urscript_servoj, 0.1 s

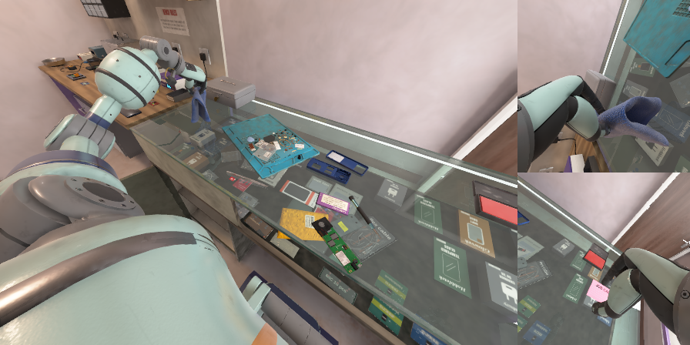R joints 106 81 -75 130 84 -88 49, 429 -330 215, -1 0 -100, 100 0 -1, 21, tips 15 21 125, 15 72 126, 6 43 74, -10 41 66. L joints 28 74 0 80 65 -69 -40, 534 687 131, 16 49 -86, -95 33 1, 1, tips 10 -34 124, 16 -55 123, 6 -45 62, -10 -43 56. Torso joints 318. Camera 111 49 413, 55 42 -72, 60 -80 -1
servoj([1.8493, 1.4066, -1.3018, 2.2704, 1.4673, -1.5374, 0.8577]) # right
rq_move(198) # right
set_thumb([0.015, 0.021, 0.125]) # right
set_index([0.015, 0.072, 0.126]) # right
set_middle([0.006, 0.043, 0.074]) # right
set_ring([-0.010, 0.041, 0.066]) # right
servoj([0.4962, 1.2873, -0.0012, 1.4043, 1.1375, -1.1962, -0.6965]) # left
rq_move(252) # left
set_thumb([0.010, -0.034, 0.124]) # left
set_index([0.016, -0.055, 0.123]) # left
set_middle([0.006, -0.045, 0.062]) # left
set_ring([-0.010, -0.043, 0.056]) # left
set_torso([0.318])

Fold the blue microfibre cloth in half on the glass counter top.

set_ring([-0.010, 0.040, 0.065]) # right
servoj([0.7355, 1.2055, -0.1642, 1.2902, 0.9525, -1.2278, -0.6112]) # left
rq_move(255) # left
set_thumb([0.017, -0.049, 0.118]) # left
set_index([0.018, -0.043, 0.119]) # left
